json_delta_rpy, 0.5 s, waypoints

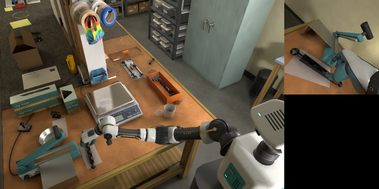R 620 -536 61, 25 -19 -95, 97 9 24, 19, tips 15 23 125, 15 70 126, 6 43 74, -10 41 66, -21 39 60. Base. Camera 513 201 1120, -23 -69 -69, -95 32 0

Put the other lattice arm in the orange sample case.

{"arm": {"position": {"x": -0.4, "y": -0.1, "z": -39.3}, "rotation": {"roll": -0.1, "pitch": -0.1, "yaw": 0.0}, "thumb": {"thumb_x": 0.1, "thumb_y": -0.1, "thumb_z": 0.0}, "index": {"index_x": -0.1, "index_y": 0.2, "index_z": 0.0}, "middle": {"middle_x": 0.0, "middle_y": 0.0, "middle_z": -0.1}, "ring": {"ring_x": 0.0, "ring_y": 0.0, "ring_z": 0.1}, "little": {"little_x": 0.6, "little_y": 0.1, "little_z": -0.5}}, "base": {"forward": 0.0, "left": 0.1, "turn_left": 0.0}}
